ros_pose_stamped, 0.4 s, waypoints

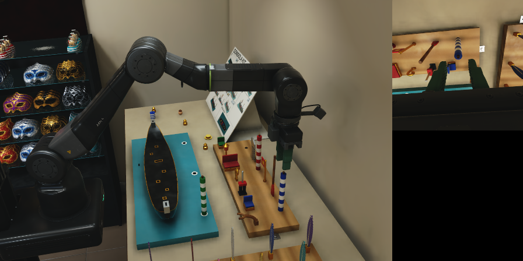R 715 -191 201, 0 0 -100, -1 -100 0, 36. Base. Camera 353 -1007 805, 13 86 -50, 98 -18 -5
pose: {position: {x: 0.7152, y: -0.1912, z: 0.2009}, orientation: {x: -1.000, y: 0.003, z: 0.002, w: 0.000}}
gripper: {position: 0.0358}
base: {forward: 0.0000, left: 0.0000, turn_left: 0.000}

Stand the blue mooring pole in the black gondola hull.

pose: {position: {x: 0.7185, y: -0.1928, z: 0.1214}, orientation: {x: -1.000, y: 0.003, z: -0.001, w: 0.000}}
